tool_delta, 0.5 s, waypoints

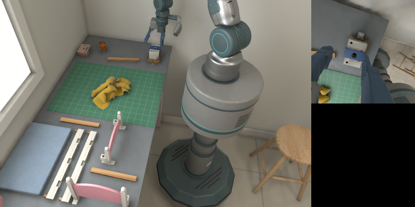R 66 856 1261, 0 100 0, 98 0 -17, 75. Base. Camera 958, 3 73 68, 100 -5 0

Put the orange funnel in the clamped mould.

R497316495500500508481 B500500500
